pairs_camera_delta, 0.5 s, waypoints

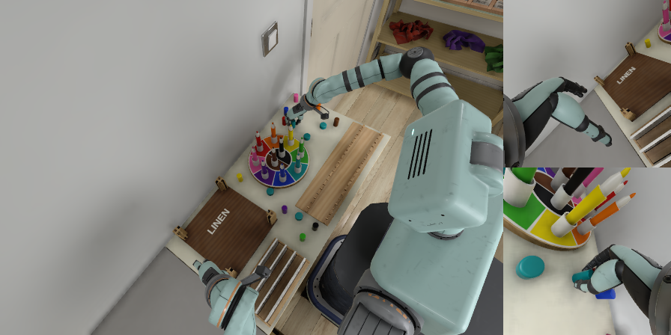R 172 -182 1121, 10 34 93, -98 19 4, 8, tips 13 25 105, 13 54 106, 5 36 62. L -77 260 646, 12 47 87, 80 48 -37, 81, tips 13 10 103, 18 -89 104, 3 -90 105. Base. Camera 1684, -12 -47 -87

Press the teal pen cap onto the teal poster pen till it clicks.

R: position x=-5 y=-20 z=-41 rotation rx=-0.3 ry=-0.9 rz=-1.8 grip=-8 thumb thumb_x=+0 thumb_y=+7 thumb_z=-2 index index_x=+0 index_y=-7 index_z=-2 middle middle_x=+0 middle_y=+0 middle_z=-5 | L: position x=+0 y=+0 z=+0 | base forward=+0 left=+0 turn_left=+0.0
